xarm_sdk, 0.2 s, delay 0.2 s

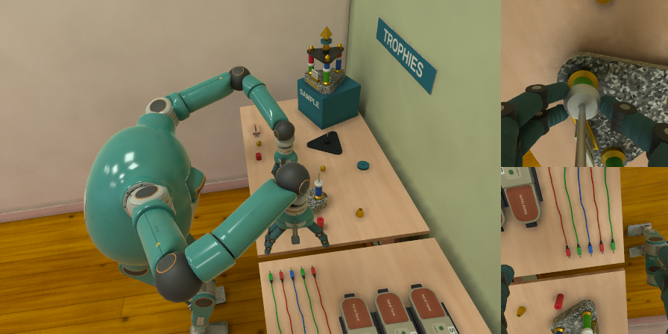R 432 -382 307, 0 1 -100, -99 14 0, 126, tips 0 -75 146, 12 74 147, -12 74 147. L 495 71 98, 0 0 -100, 90 -44 0, 26, tips 0 21 145, 12 -21 147, -12 -22 147. Base. Camera 334 -902 1056, 2 75 -66, 99 -13 -11
right.set_servo_cartesian([432.4, -382.4, 307.2, -179.9, 0.5, -98.1])
right.set_gripper_position(850)
right.move_thumb(0.0, -74.9, 145.6)
right.move_index(11.5, 73.6, 146.7)
right.move_middle(-11.5, 73.6, 146.7)
left.set_servo_cartesian([495.4, 71.0, 97.7, -179.8, -0.1, 64.0])
left.set_gripper_position(173)
left.move_thumb(0.0, 21.3, 145.2)
left.move_index(11.5, -21.5, 146.5)
left.move_middle(-11.5, -21.6, 146.5)
base.move(0.0, 0.0, 0.0)

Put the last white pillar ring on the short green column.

right.set_servo_cartesian([432.6, -382.5, 307.4, -179.9, 0.5, -98.1])
left.set_servo_cartesian([495.4, 71.0, 101.5, -179.8, -0.1, 64.0])
left.set_gripper_position(230)
left.move_thumb(0.0, 26.3, 145.4)
left.move_index(11.5, -26.0, 146.7)
left.move_middle(-11.5, -26.2, 146.6)
base.move(0.1, 0.0, 0.0)
